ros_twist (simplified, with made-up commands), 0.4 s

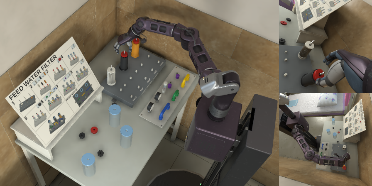R 569 -439 177, 0 -1 -100, 89 46 -1, 49, tips 13 7 105, 20 69 106, 6 69 106, -9 35 49, -19 35 45. Base. Camera 164 738 1475, 14 -58 -80, -94 -33 7

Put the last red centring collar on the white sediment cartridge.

twist: {linear: {x: -0.009, y: 0.203, z: 0.064}, angular: {x: -0.01, y: -0.01, z: -0.34}}
gripper: {position: 0.049}
thumb: {thumb_x: 0.000, thumb_y: 0.004, thumb_z: 0.000}
index: {index_x: 0.000, index_y: -0.003, index_z: 0.000}
middle: {middle_x: 0.000, middle_y: 0.000, middle_z: 0.000}
ring: {ring_x: 0.000, ring_y: -0.002, ring_z: 0.010}
little: {little_x: 0.001, little_y: -0.003, little_z: 0.005}
cmd_vel: {linear: {x: 0.000, y: 0.000}, angular: {z: 0.000}}
